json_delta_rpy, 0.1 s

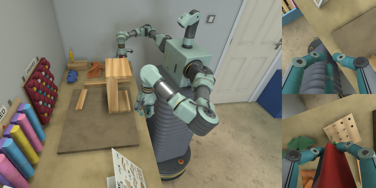R 316 -510 171, -4 -3 -100, 82 56 -5, 34, tips 0 -20 144, 27 9 145, -23 12 145. L 382 274 295, 0 0 -100, 98 -18 0, 18, tips 0 17 146, 15 -9 147, -15 -8 147. Base. Camera 627 821 900, -28 -73 -63, -95 32 6

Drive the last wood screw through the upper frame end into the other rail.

{"right": {"position": {"x": -0.3, "y": -0.1, "z": 4.5}, "grip": 0.13}, "left": {"position": {"x": -0.4, "y": -0.1, "z": 0.2}}}
